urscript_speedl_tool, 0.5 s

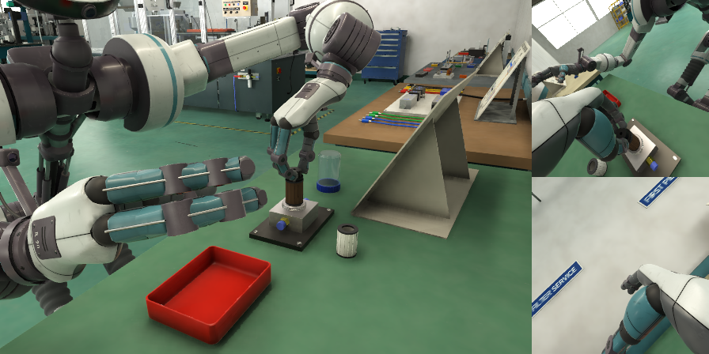R -49 142 337, 92 -5 39, 34 -40 -85, 119, tips 21 -13 152, 30 130 154, 6 130 155. L 52 267 719, -1 100 1, 76 0 65, 18, tips 21 -38 153, 33 -76 154, 9 -78 154. Camera 393, -1 37 93, 100 2 0

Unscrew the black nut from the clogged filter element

speedl(in_tool([0.000, 0.000, 0.000, 0.00, 0.00, 0.00]), a=5) # right
rq_move(0) # right
set_thumb([0.000, 0.000, 0.000]) # right
set_index([0.000, 0.000, 0.000]) # right
set_middle([0.000, 0.000, 0.000]) # right
speedl(in_tool([0.003, 0.000, 0.001, -0.01, -0.01, -1.41]), a=5) # left
rq_move(247) # left
set_thumb([0.000, 0.000, 0.000]) # left
set_index([0.000, 0.000, 0.000]) # left
set_middle([0.000, 0.000, 0.000]) # left
